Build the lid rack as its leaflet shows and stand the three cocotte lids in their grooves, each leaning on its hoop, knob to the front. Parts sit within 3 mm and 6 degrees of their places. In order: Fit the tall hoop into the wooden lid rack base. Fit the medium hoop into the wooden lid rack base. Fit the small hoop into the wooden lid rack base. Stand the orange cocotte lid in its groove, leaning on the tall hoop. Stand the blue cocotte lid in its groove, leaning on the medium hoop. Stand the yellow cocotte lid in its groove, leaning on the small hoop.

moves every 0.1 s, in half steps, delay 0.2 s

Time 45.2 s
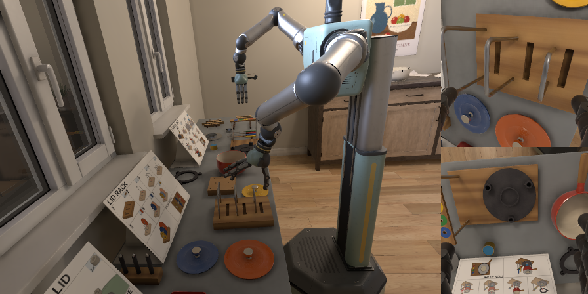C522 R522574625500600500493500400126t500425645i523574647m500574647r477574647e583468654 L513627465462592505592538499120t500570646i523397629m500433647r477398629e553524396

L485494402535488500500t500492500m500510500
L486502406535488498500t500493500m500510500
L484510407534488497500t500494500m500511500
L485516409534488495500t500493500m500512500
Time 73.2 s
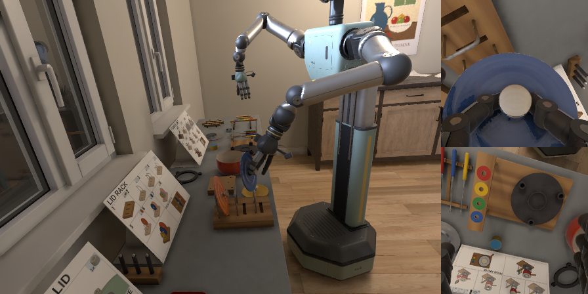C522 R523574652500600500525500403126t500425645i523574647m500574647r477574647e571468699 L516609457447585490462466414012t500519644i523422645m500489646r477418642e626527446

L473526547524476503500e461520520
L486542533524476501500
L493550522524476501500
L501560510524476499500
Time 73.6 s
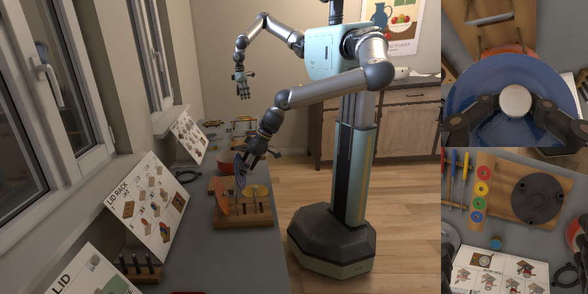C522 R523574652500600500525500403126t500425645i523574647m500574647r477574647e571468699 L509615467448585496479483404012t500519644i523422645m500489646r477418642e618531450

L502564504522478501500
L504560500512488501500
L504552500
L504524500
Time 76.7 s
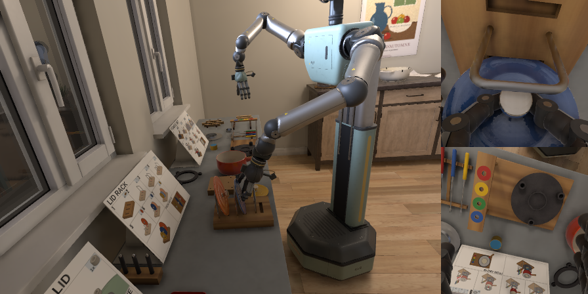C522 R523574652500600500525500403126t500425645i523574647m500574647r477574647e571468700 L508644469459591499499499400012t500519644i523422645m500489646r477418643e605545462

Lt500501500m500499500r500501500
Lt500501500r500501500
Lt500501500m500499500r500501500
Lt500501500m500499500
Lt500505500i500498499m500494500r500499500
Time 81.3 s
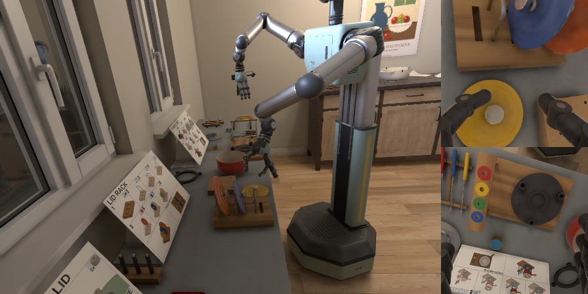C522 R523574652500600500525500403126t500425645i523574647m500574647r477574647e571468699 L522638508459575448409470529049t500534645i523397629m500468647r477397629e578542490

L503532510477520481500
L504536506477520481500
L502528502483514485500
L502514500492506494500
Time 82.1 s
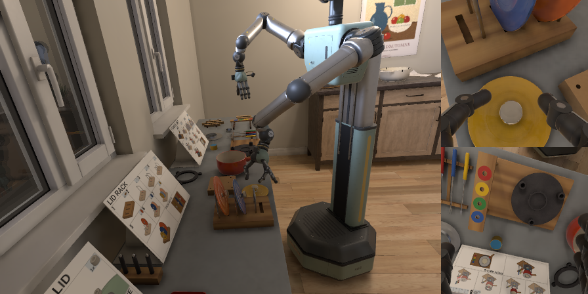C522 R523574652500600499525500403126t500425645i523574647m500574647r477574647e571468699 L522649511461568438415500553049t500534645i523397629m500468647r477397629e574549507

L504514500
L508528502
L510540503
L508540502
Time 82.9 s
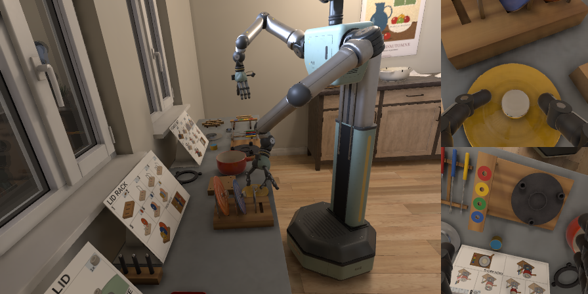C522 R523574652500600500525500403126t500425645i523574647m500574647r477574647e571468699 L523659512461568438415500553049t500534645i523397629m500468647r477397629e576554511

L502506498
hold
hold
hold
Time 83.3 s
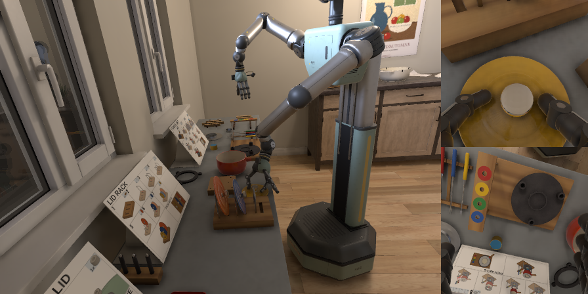C522 R523574652500600500525500403126t500425645i523574647m500574647r477574647e571468699 L524663512461568438415500553049t500534645i523397629m500468647r477397629e577556513

hold
L502500496
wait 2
L502500498
Lt500499500
hold
Lt500497500m500504500
Lt500495500m500505500
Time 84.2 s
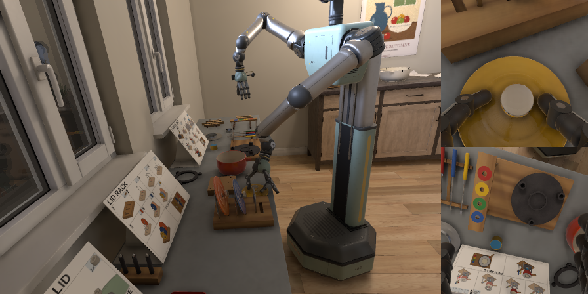C522 R523574652500600499525500403126t500425645i523574647m500574647r477574647e571468699 L523663512461568438415500553049t500534645i523397629m500468647r477397629e577556513

Lm500505500
Lt500495500m500505500
Lt500495500m500505500
Lm500505500
Lt500495500m500505500
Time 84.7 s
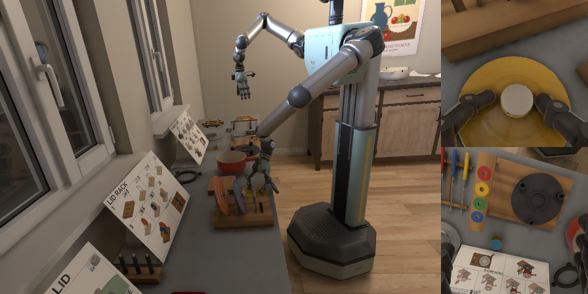C522 R523574652500600500525500403126t500425645i523574647m500574647r477574647e571468699 L523663512461568438415500553041t500531645i523397629m500472647r477397629e577556513

Lt500495500m500505500
Lt500495500m500505500
Lt500495500m500505500
Lt500495500m500505500
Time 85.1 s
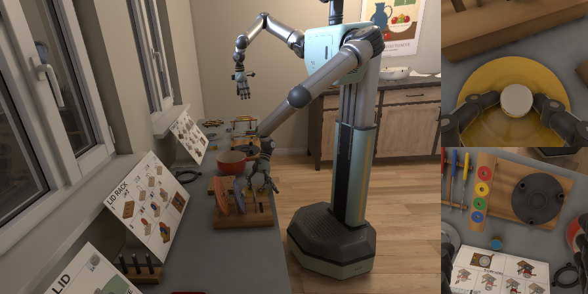C522 R523574652500600500525500403126t500425645i523574647m500574647r477574647e571468699 L523663512461568438415500553031t500527645i523397629m500478647r477397629e577556513

Lt500495500m500505500
Lt500495500m500505500
Lt500500499m500506500
Lt500494498i500502502m500509497r500501501
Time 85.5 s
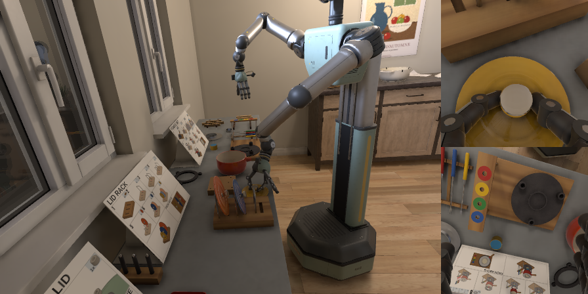C522 R523574652500600499525500403126t500425645i523574647m500574647r477574647e571468699 L523663512461568438415500553022t500523645i523397629m500484647r477397629e577556513

Lt500487495i500505505m500517491r500504503
Lt500482493i500506505m500524487r500507506
Li500506505r500506505
Lt500483494i500506505r500506505
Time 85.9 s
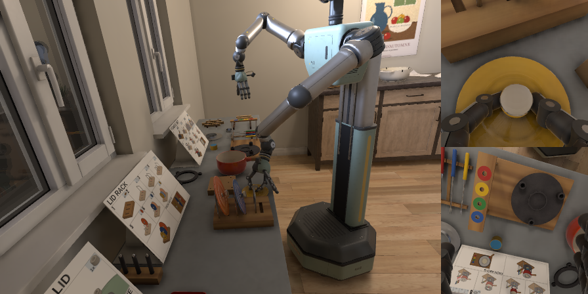C522 R523574652500600500525500403126t500425645i523574647m500574647r477574647e571468699 L523663512461568438415499553016t500522645i523399630m500489646r477399631e577556513

Li500506505r500506505
L504490498i500507505r500506504
L504472498
L500454498504496504500r500504502
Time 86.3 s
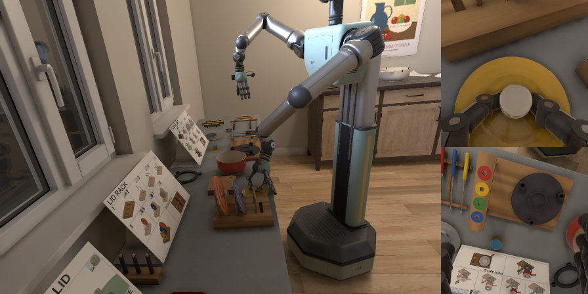C522 R523574652500600500525500403126t500425645i523574647m500574647r477574647e571468699 L523663512461568439415499553014t500520644i523406636m500489646r477406637e577556512

L500450498513488513500t500485495i500503502r500505503
L504450496519484519500i500503502r500506503
L504452492523482521500r500506503
L509456490523480519500
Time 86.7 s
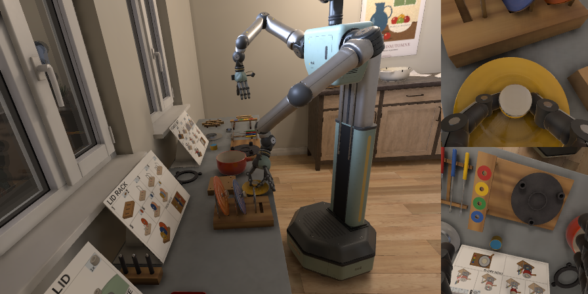C522 R522574652500600499525500403126t500425645i523574647m500574647r477574647e571468699 L524656511461570440413493549014t500520644i523411640m500488646r477413640e576552507

L509456488523478519500r500505502
L509458488525478519500
L511458487525480519500
L511458485523480519500
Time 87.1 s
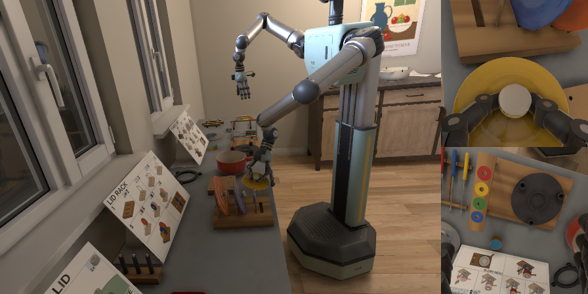C522 R523574652500600500525500403126t500425645i523574647m500574647r477574647e571468699 L525647510458573447410473533014t500519644i523414642m500488646r477419644e579547494

L511458485523478517500
L509458482525478517500
L509460482525478515500
L509462480525478515500e531476452
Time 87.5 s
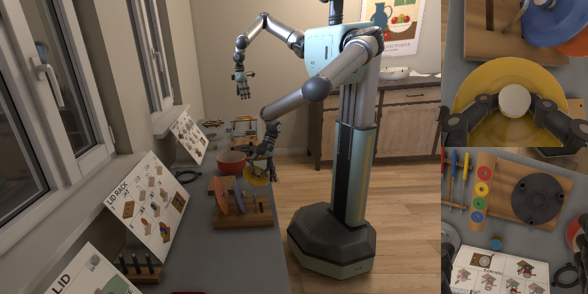C522 R523574652500600499525500403126t500425645i523574647m500574647r477574647e571468700 L526639507455576453411456512014t500519644i523414642m500487646r477421644e584543482

L509462478525478515500e535476448
L507462474525478515500e539478450
L507464474525478513500e541480454
L506464472525478513500
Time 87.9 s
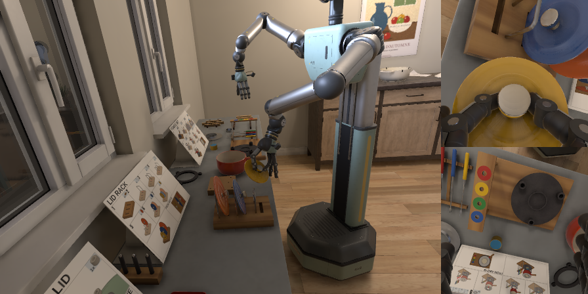C522 R523574652500600499525500403126t500425645i523574647m500574647r477574647e571468699 L528631502453579461417445487014t500519644i523414642m500487646r477421644e592539470

L506466472525478511500
L504468470527476512500
L504470468527476512500
L504470466525478511500
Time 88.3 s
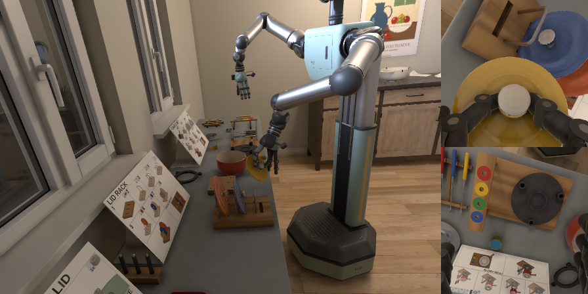C522 R523574652500600500525500403126t500425645i523574647m500574647r477574647e571468699 L529625497452582468427443463014t500518644i523414642m500487646r477421644e601535460

L504472466526478509500
L502474466528476510500
L502478464528476510500
L502482462526476507500
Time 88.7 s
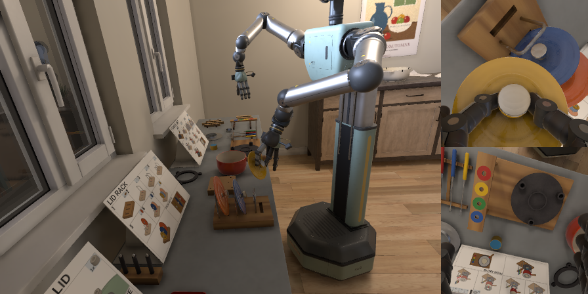C522 R523574652500600500525500403126t500425645i523574647m500574647r477574647e571468699 L529619489451584476440447440014t500518644i523414642m500487646r477421644e612532453

L500486460528476508500
L498494460528476506500
L498500460528476506500
L500506462528476506500
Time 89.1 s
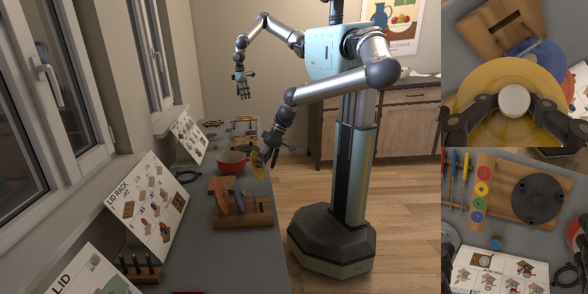C522 R523574652500600500525500403126t500425645i523574647m500574647r477574647e571468699 L528616481450585484456459420014t500519644i523414642m500487646r477421644e622530448

L498510466526474505500
L498516468526474503500
L499520474528476504500
L501526478528476502500
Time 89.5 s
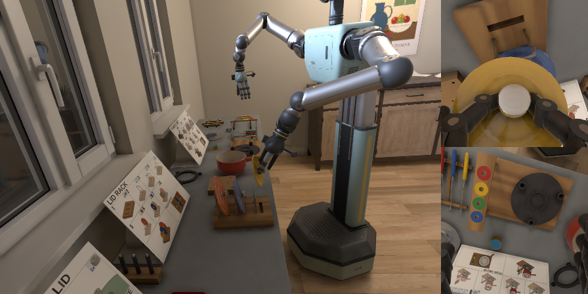C522 R523574652500600500525500403126t500425645i523574647m500574647r477574647e571468699 L527619473449586492474476406014t500519644i523414642m500487646r477421644e628530446

L503532488526476501500e498512504
L502542498520482501500e494516506
L502550502e487524509
L504540502e487522509
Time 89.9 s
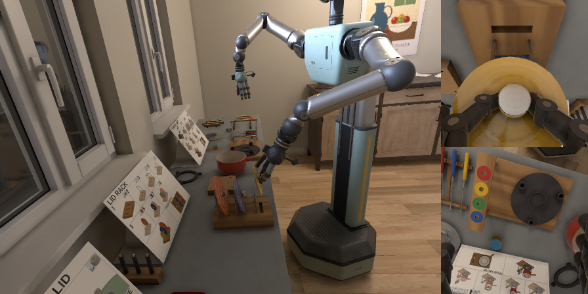C522 R523574652500600500525500403126t500425645i523574647m500574647r477574647e571468699 L527626468449586500493496400014t500519644i523414642m500487646r477421644e630532447

L502516502e492510506
L504498500t500487495m500524487r500501501e496502502
Le498500500
hold
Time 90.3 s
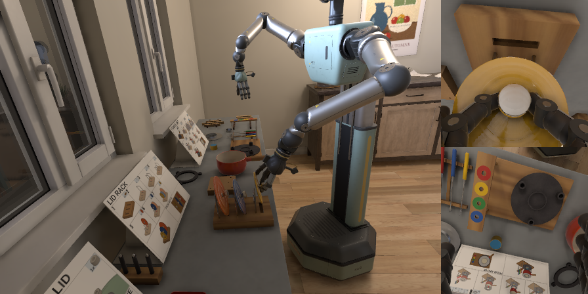C522 R523574652500600500525500403126t500425645i523574647m500574647r477574647e571468699 L527635468449586502496500400014t500519644i523414642m500487646r477421644e628536448

hold
hold
L502494502500500502500
L500494504
hold
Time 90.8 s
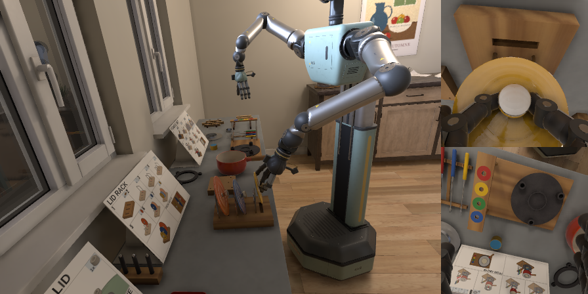C522 R523574652500600500525500403126t500425645i523574647m500574647r477574647e571468699 L527635468449586502496500400014t500519644i523414642m500487646r477422645e628536448

hold
hold
L502504502500498500500
L500518502500496498500
L500524502498496496500
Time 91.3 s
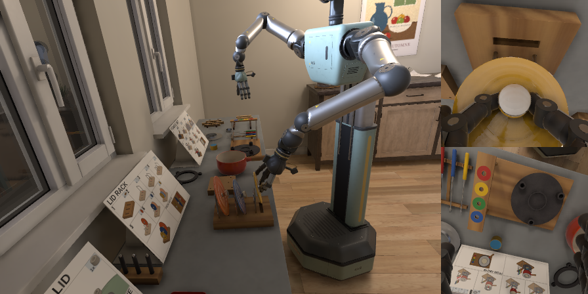C522 R523574652500600500525500403126t500425645i523574647m500574647r477574647e571468699 L526635468449586502496500400014t500519644i523414642m500487646r477422645e628536448

L498522502498496498500
L498518500500498498500
L502516502500498498500
L502514500498498498500
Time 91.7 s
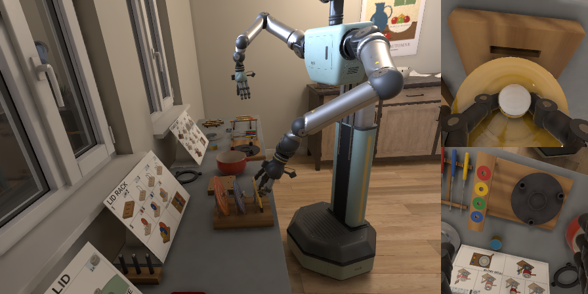C522 R523574652500600500525500403126t500425645i523574647m500574647r477574647e571468699 L526641468451587500499499400014t500519644i523414642m500487646r477422645e625539450

L504512502498500498500
L504506500500500496500
L504502502500500492500
L502498502
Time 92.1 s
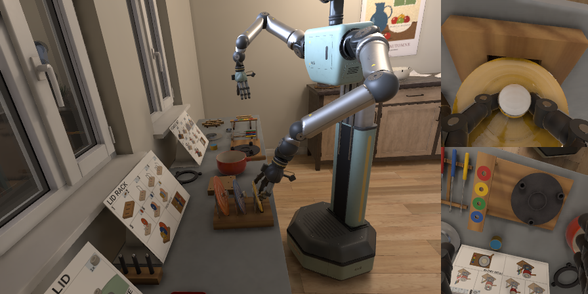C522 R523574652500600500525500403126t500425645i523574647m500574647r477574647e571468699 L526645468453588499500499400014t500519644i523414642m500487646r477422645e623541451

hold
hold
hold
hold
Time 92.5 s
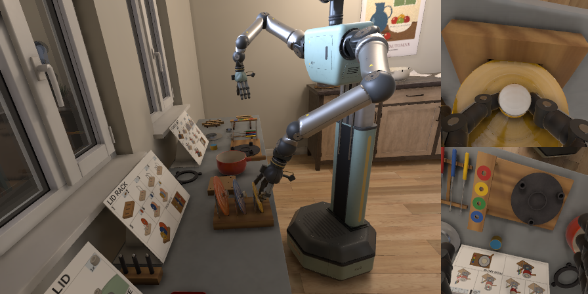C522 R523574652500600500525500403126t500425645i523574647m500574647r477574647e571468699 L526646468456590499500499400014t500519644i523414642m500487646r477422645e621541452

hold
L504496500
L504498500
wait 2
L502500500t500493498m500513495
Lt500499500m500501500
L504500500500500498500t500501500m500499500
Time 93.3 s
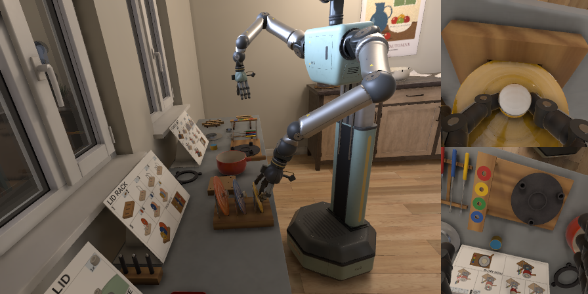C522 R523574652500600500525500403126t500425645i523574647m500574647r477574647e571468699 L526646468456590499500499400014t500519644i523414642m500487646r477422645e621541452

hold
Lt500501500m500499500
Lt500501500m500499500
Lt500505500i500499499m500494500r500498499
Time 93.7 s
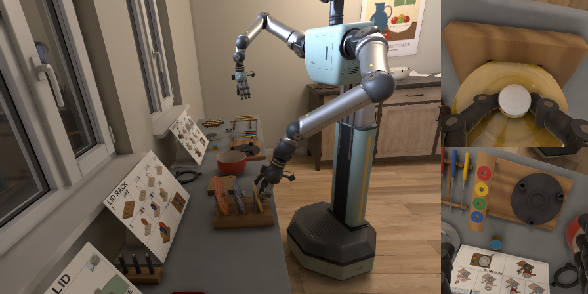C522 R523574652500600500525500403126t500425645i523574647m500574647r477574647e571468699 L526646468457590499500499400017t500521645i523414642m500486646r477422645e620542452

Lt500510500i500491494m500486501r500487493
Lt500514500m500481500r500486492
Li500491493m500483500r500486492
Lt500506500i500494495m500493500r500487491
Lt500501500m500499500r500490492
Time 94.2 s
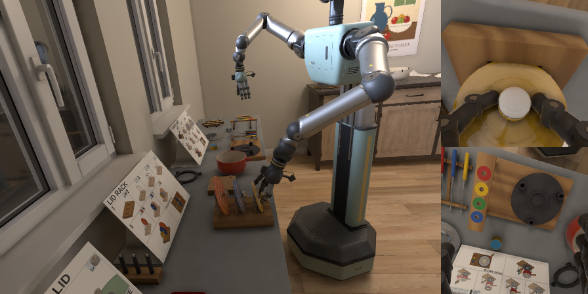C522 R523574652500600500525500403126t500425645i523574647m500574647r477574647e571468699 L526647468457590499500499400037t500529645i523408638m500474646r477413641e620542452

L508486500i500495496
L518464501r500496496
L526446501m500501500
L528442502i500496497r500496496
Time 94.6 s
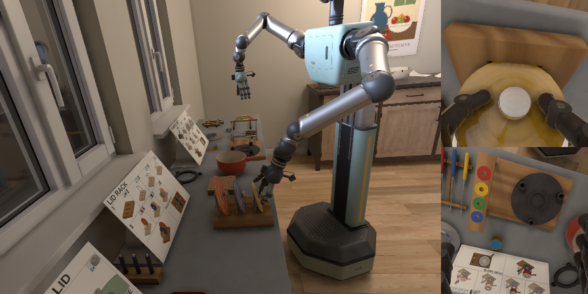C522 R523574652500600500525500403126t500425645i523574647m500574647r477574647e571468699 L527646468457590499500499400050t500534645i523405636m500467646r477402633e621541452

L532438502i500496497
L540428504i500496496
L548418509i500497497e545454479
L555416511i500496497r500494494e549452481
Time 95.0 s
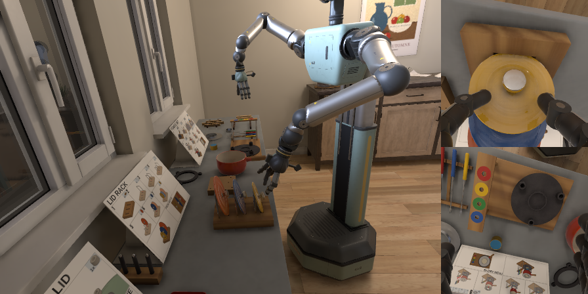C522 R523574652500600500525500403126t500425645i523574647m500574647r477574647e571468699 L533633468456590499500499400049t500534645i523401632m500467646r477402633e629535447

L553424513
L543442512i500497497r500496496
L528464508r500496496
L510484503
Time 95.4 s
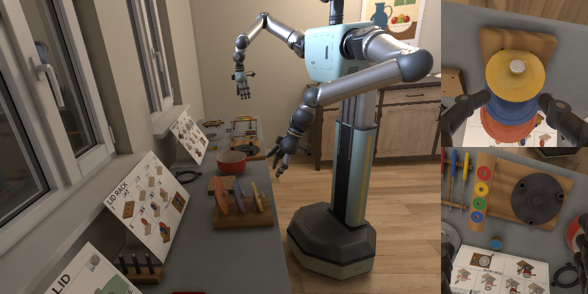C522 R523574652500600500525500403126t500425645i523574647m500574647r477574647e571468699 L543616471456590499500499400049t500534645i523398630m500468646r477401633e640525443

Lr500496496
hold
hold
hold
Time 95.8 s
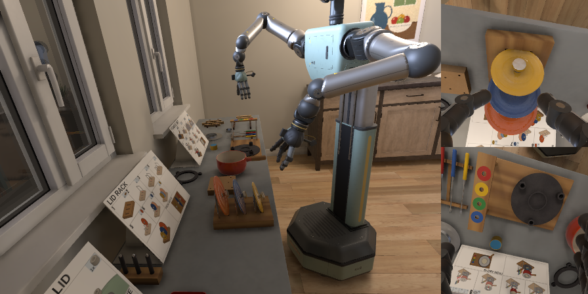C522 R523574652500600500525500403126t500425645i523574647m500574647r477574647e571468699 L546611471456590499500499400049t500534645i523397629m500468646r477402633e643523443

Lr500496496
hold
hold
hold
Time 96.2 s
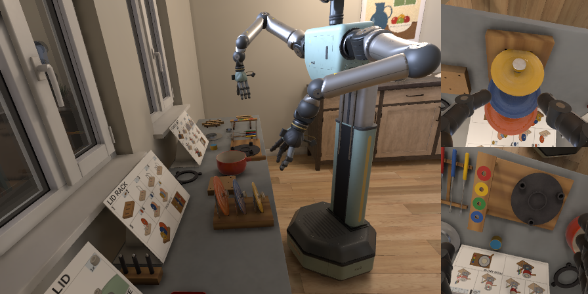C522 R523574652500600500525500403126t500425645i523574647m500574647r477574647e571468699 L546611471457590499500499400049t500534645i523397629m500468646r477402633e643523443

Lr500494494
hold
Lr500496496
Lr500496496
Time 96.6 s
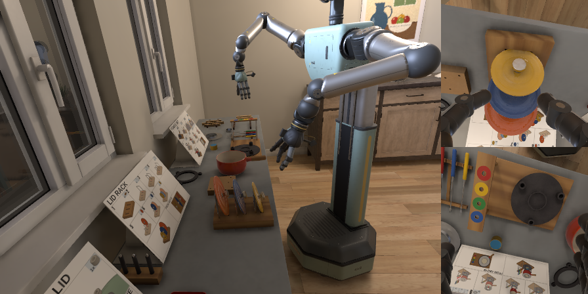C522 R523574652500600500525500403126t500425645i523574647m500574647r477574647e571468699 L546611471457590499500499400049t500534645i523397629m500468646r477402633e643523443

hold
Lr500496496
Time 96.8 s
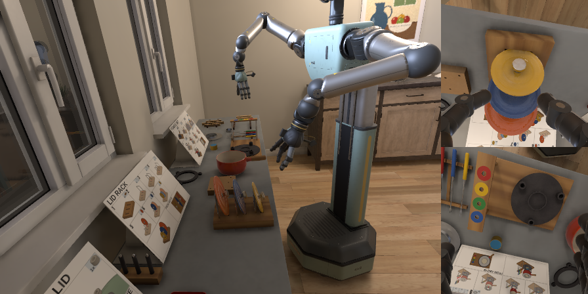C522 R523574652500600500525500403126t500425645i523574647m500574647r477574647e571468699 L546611471457590499500499400049t500534645i523397629m500468646r477401632e643523443

hold
hold
hold
Lr500496496
hold
hold
hold
Lr500494494
hold
Lr500496496
Lr500496496
hold
Lr500496496
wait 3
Lr500496496
done
